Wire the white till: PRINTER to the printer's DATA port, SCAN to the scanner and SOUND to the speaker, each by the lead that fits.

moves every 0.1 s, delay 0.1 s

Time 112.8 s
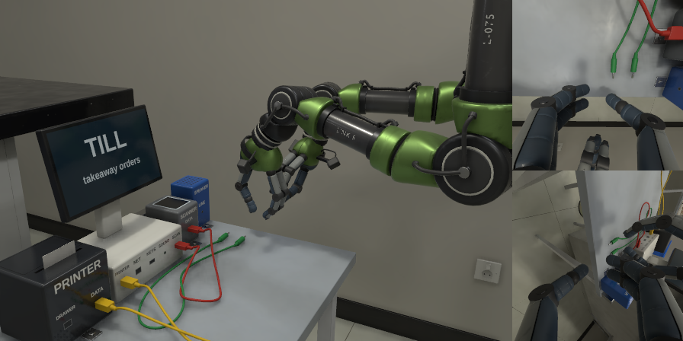C518 R514596504446568450469429437025t500478645i512520647m488520647e620535492 L503596481500600502415499552023t500520645i512480647m488480646e579550411

hold
hold
hold
hold
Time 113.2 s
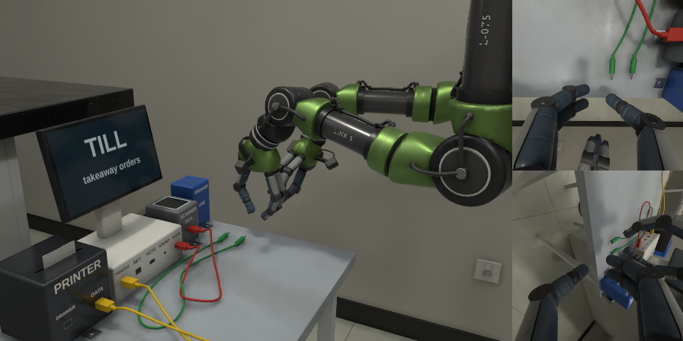C518 R513597503446568450468429437025t500478645i512520647m488520647e619535492 L502596481501600502415499552023t500520645i512480647m488480646e579550411

hold
hold
hold
Lt500501500i500499500
Lt500511503i500490503m500490503
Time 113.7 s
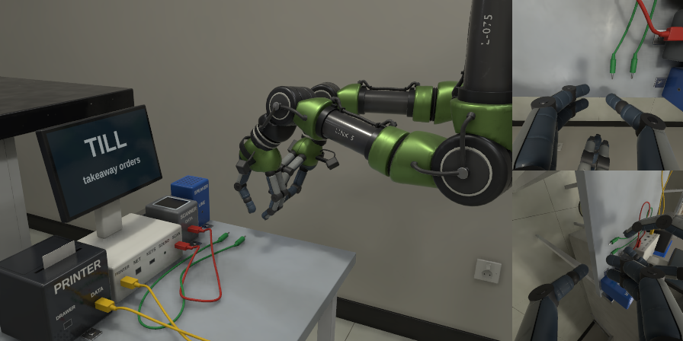C518 R514597503446568450468429437025t500478645i512520647m488520647e619535492 L502596481501600502415499552023t500520645i512480647m488480646e579550411

Lt500529505i500473504m500474504
Lt500541502i500455501m500455502
Lt500540498i500456497m500456498
Lt500528495m500469495
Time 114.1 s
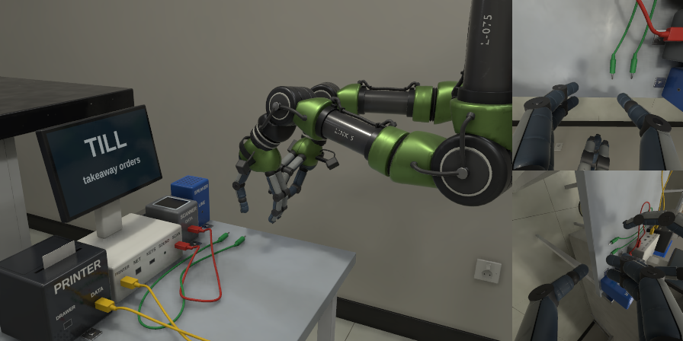C518 R514597503446568450468429437025t500478645i512520647m488520647e620535492 L502596481501600502415499552072t500546650i512456651m488457651e579550411

Lt500516496i500486496m500486496
hold
hold
L496505497500499500500t500494500i500505500m500505500
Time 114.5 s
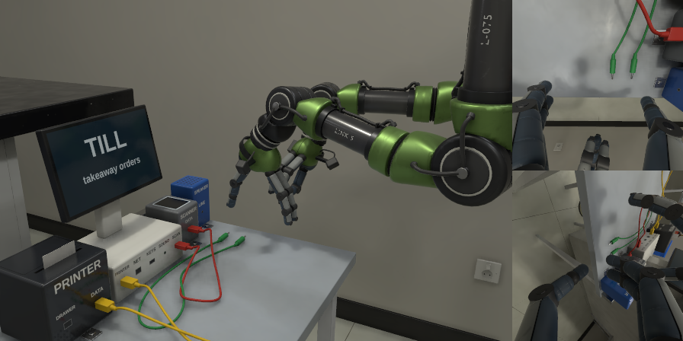C518 R514597503446568450468429437025t500478645i512520647m488520647e619535492 L502596481501600502415499552126t500574645i512427647m488427647e579550411

L490512495500497500500t500488500i500512500m500512500
L481522491500495500500t500488500i500512500
L475528488500493500500t500489499i500511499m500510499
L476528488500493500500t500489500i500511500m500511500
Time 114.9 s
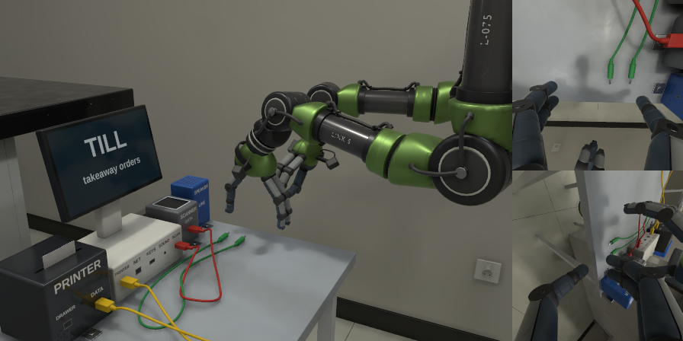C518 R514597503446568450468429437025t500478645i512520647m488520647e619535492 L498601479501600502413500549107t500563646i512438647m488438647e578550413

L480523490500494500500t500489500i500512500m500511500
L488514494t500488500i500512500m500512500
Lt500488497i500512497m500511498
Lt500488492i500512491m500512493
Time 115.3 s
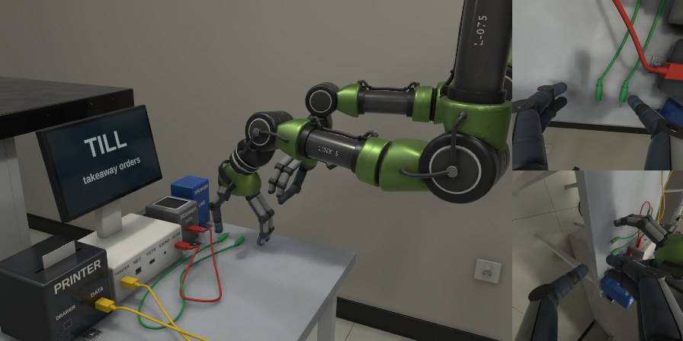C518 R514597503446568450468429437025t500478645i512520647m488520647e620535492 L491608476502600502410500544080t500549646i512452647m488451647e576550415

Lt500487486i500513485m500512487
Lt500488487i500512487m500512486
Lt500489491i500511492m500511490
Lt500489496i500510497m500511495
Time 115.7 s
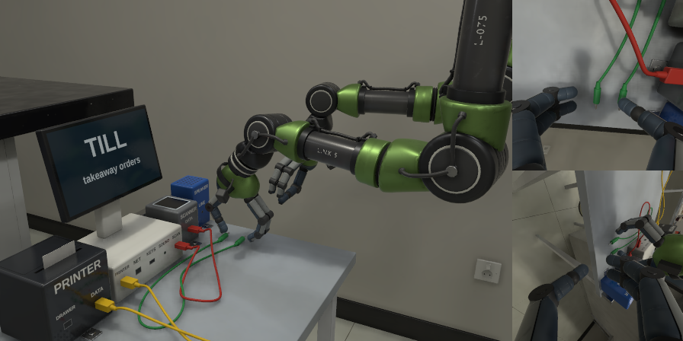C518 R514597503446568450468429437025t500478645i512520647m488520647e620535492 L491608476501600502410500543051t500535633i512467633m488466635e576550415

Lt500491499i500511500m500510499
Lt500499500i500501500m500501500
Lt500496498i500502499m500502499
Lt500495500i500504500m500505500
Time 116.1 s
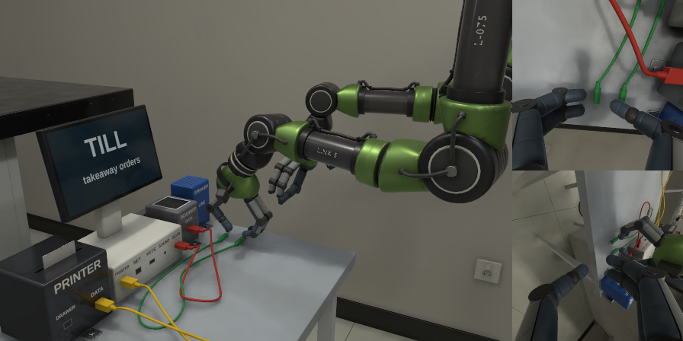C518 R514597503446568450468429437025t500478645i512520647m488520647e620535492 L491609476501600502410500543031t500525630i512477631m488476631e576550415

Lt500495500i500505500m500505500
Lt500496500i500505500m500504500
Li500501500m500501500
Lt500499500i500501500m500502500
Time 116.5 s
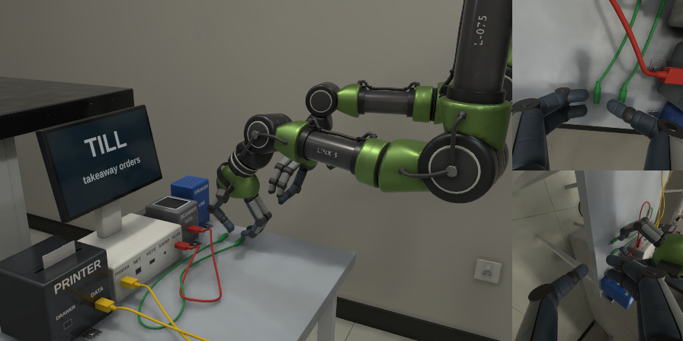C518 R514597503446568450468429437025t500478645i512520647m488520647e620535492 L491608476501600502410500543022t500520629i512481631m488480630e576550415

L501503499t500498499i500502499
L501507499501501500500t500500501i500501500
L501513499
L501517499
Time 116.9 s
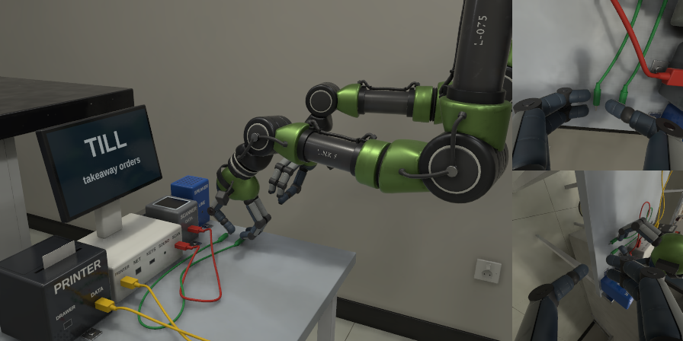C518 R514597503446568450468429437025t500478645i512520647m488520647e620535492 L491610476501600503410500544019t500518629i512483630m488482630e576550415

L501516500
L501513500
L501508500
hold
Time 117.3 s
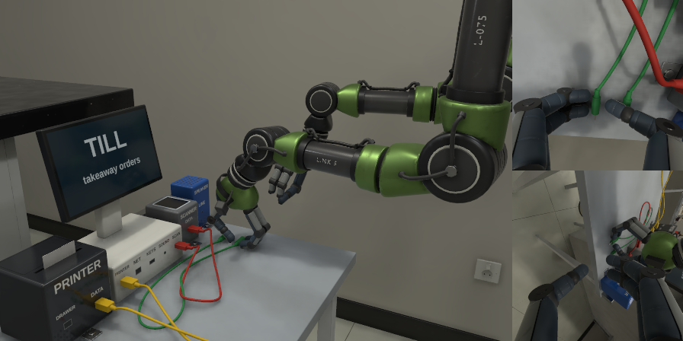C518 R514596503446568450468429437025t500478645i512520647m488520647e620535492 L491614476501600503410499544018t500518629i512483631m488482630e576550415

L503505499500501499500t500501501
hold
hold
L503504499t500502502i500499501
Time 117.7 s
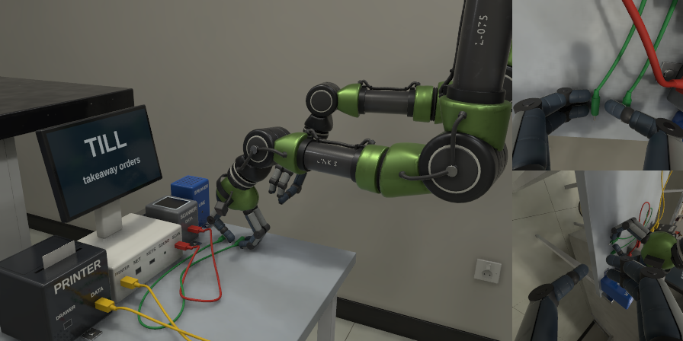C518 R514596503446568450468429437025t500478645i512520647m488520647e619535492 L491615476501600504411499545018t500517628i512483630m488482630e575550415

Lt500497502i500504501m500505500
hold
Lt500497501i500505500m500505500
Lt500496501i500505500m500505500
Lt500496501i500505500m500505500
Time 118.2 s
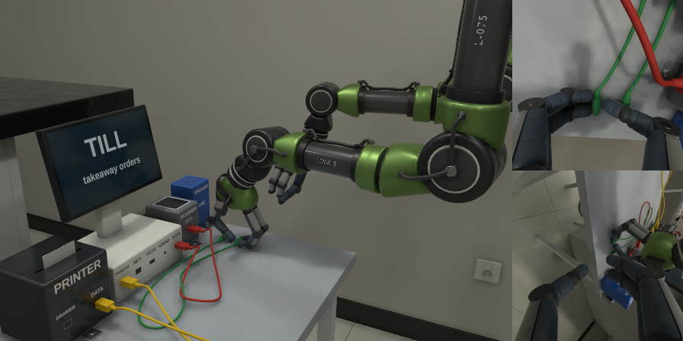C518 R514597503446568450468429437025t500478645i512520647m488520647e619535492 L491615476501600504411499545011t500515629i512486630m488486630e575550415

Li500505500m500505500
Lt500501501i500501500m500501500
Lt500498499i500502499m500502498
Lt500495497i500503497m500504497
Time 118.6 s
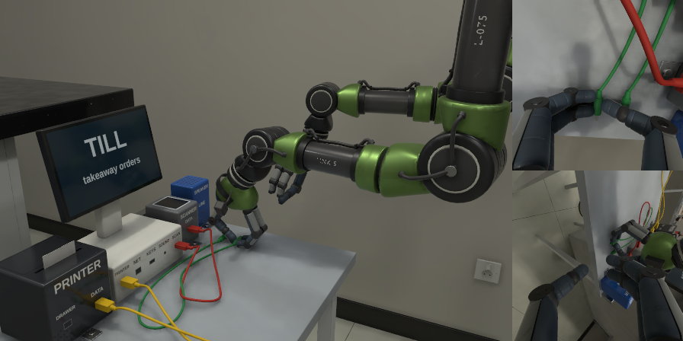C518 R514596503446568450468429437025t500478645i512520647m488520647e619535492 L491615476501600504411499545006t500513629i512490631m488489631e575550415

Lt500494497i500504498
Lt500494497i500504498m500505497
Lt500495498
Lm500504498
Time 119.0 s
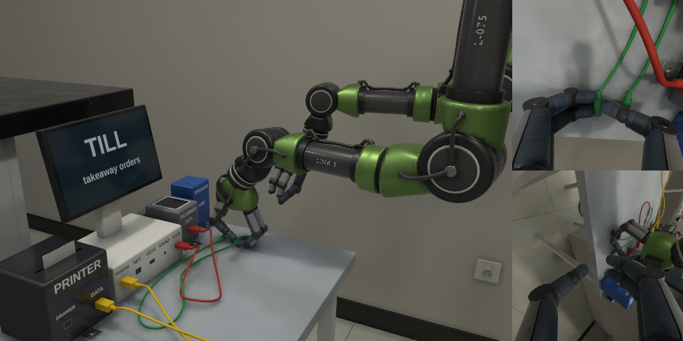C518 R514597503446568450468429437025t500478645i512520647m488520647e619535492 L491615476501600504411499545004t500512627i512490629m488490630e575550415

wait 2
R505499501 L502501499
R508499502 L502498499
R511499504 L503492499500498500500
R512499504 L503485499500496501500
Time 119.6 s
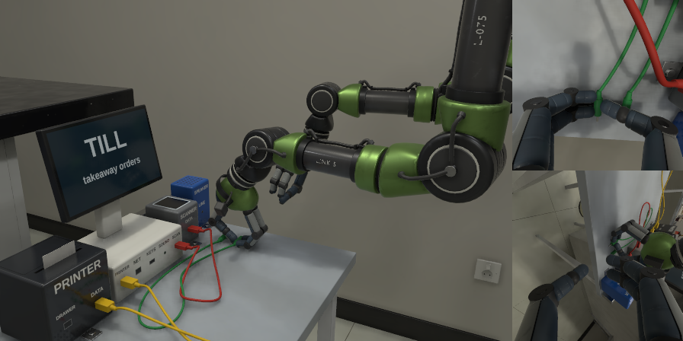C518 R515596504446568451468429437025t500478645i512520647m488520647e621536492 L491615476502600503411500545005t500512627i512490629m488490630e576550415

L502480499501490503500t500497499i500503499m500503499
L502478499501482504500
L502480500501475506500
L501482501501469507500
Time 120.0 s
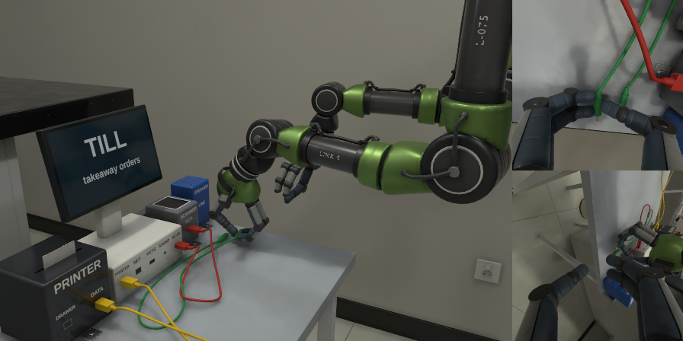C518 R517596505446568450468429437025t500478645i512520647m488520647e623537492 L491610476499600504407498536005t500512628i512490630m488490630e577550414

L499486505500466508500t500496498i500504498m500504498
L497491509500465509500t500495498
L495495513499464509500t500494497i500505497m500505497
L495498515498464509500
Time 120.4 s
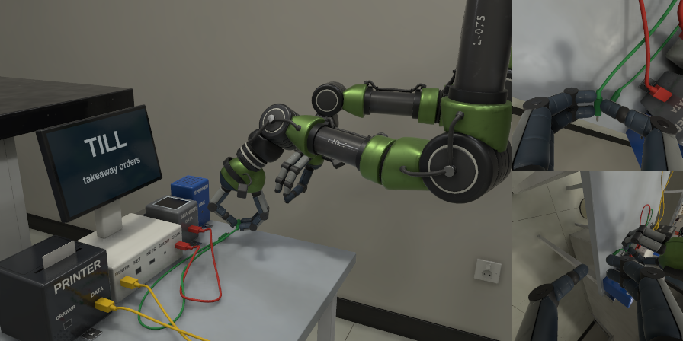C518 R517596505446568450468429437025t500478645i512520647m488520647e623537492 L491605477490599502401490501005t500512628i512490630m488490630e576550415

L493498517497464508500
L493499517496464508500i500505498
L493499518495464508500
L493499517494464507500
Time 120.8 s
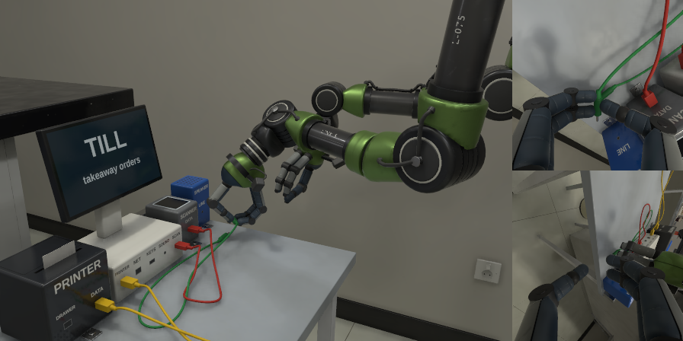C518 R517596505446568450468429437025t500478645i512520647m488520647e623537492 L488605482481598494410480462004t500511628i512490630m488490630e568549424

L493499518494465506500
L492500517494466505500
L490501517494471504500
L487502515495477503500
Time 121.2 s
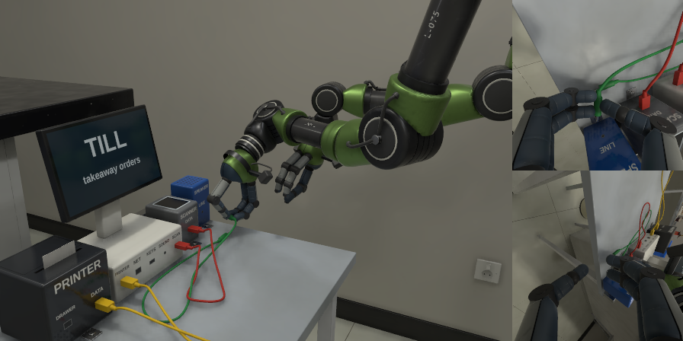C518 R517596505446568451468429437025t500478645i512520647m488520647e623537492 L485606488480595478436470429004t500511628i512490630m488490630e555543444

L486502512497485502500
L487502508
L492501505t500496498m500504498
Lt500497499i500504498
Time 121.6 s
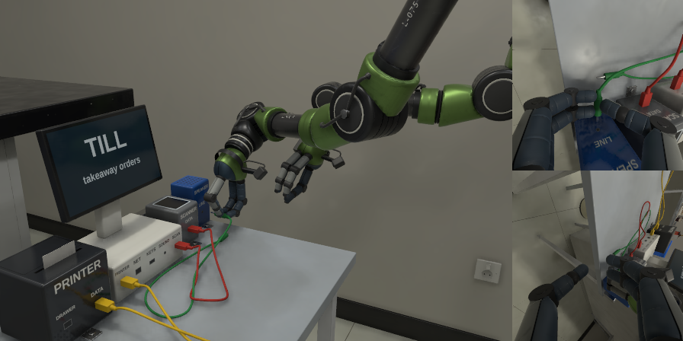C518 R517597505446568450468429437025t500478645i512520647m488520647e623537492 L480607491482594471450466421004t500511628i512490630m488490630e547537454

hold
L501499500
Lt500496498m500503499
hold
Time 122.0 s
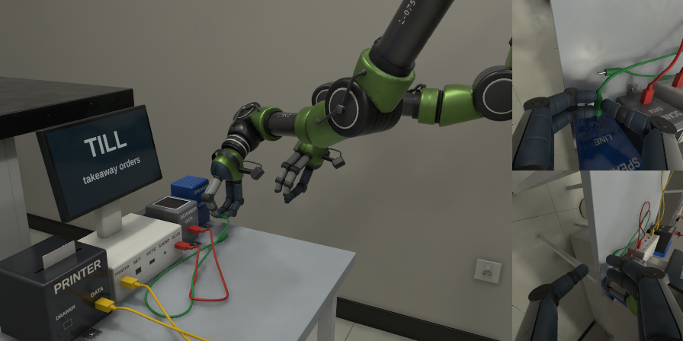C518 R517596505446568450468429437025t500478645i512520647m488520647e623537492 L479607492482594471450466420004t500512629i512490630m488490630e547537454

hold
hold
L499499501500499501500
L497499502500497502500
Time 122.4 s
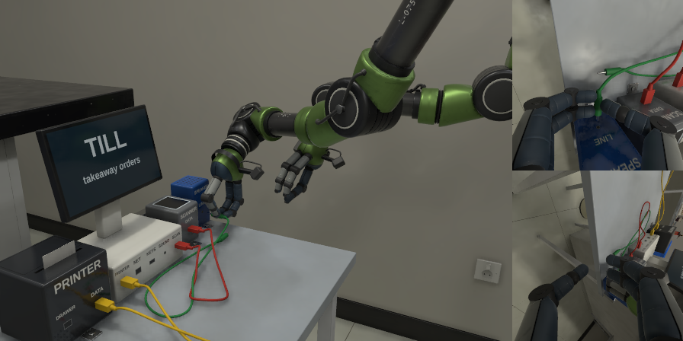C518 R517596505446568450468429437025t500478645i512520647m488520647e623537492 L479607492482594471450466420005t500512629i512490630m488490630e547537454

L495499503
L495499503
L496499502
L497499502
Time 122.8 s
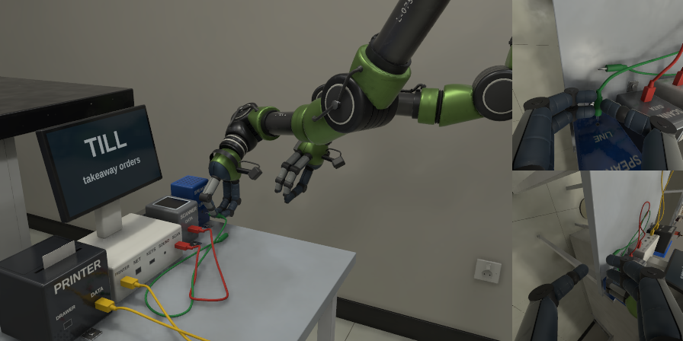C518 R517596505446568450468429437025t500478645i512520647m488520647e623537492 L477607493482594470453465419005t500512629i512490630m488490630e545535457

L498499501
L498499501
L497498501
L497498502
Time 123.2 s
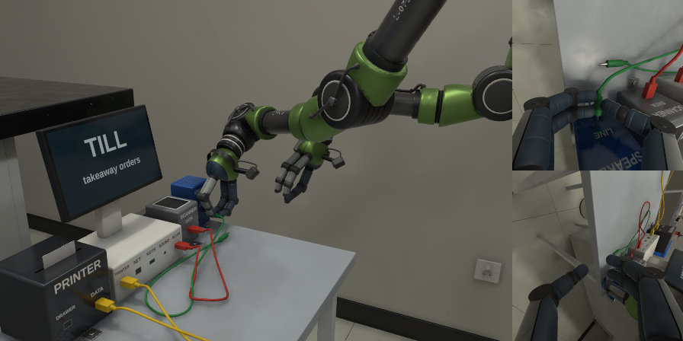C518 R517596505446568450468429437025t500478645i512520647m488520647e623537492 L476607493482594470453465419005t500512629i512490630m488490630e544534458

hold
L499498501501500500500t500495497
Li500505498m500504498
Lt500494496i500505497m500505498
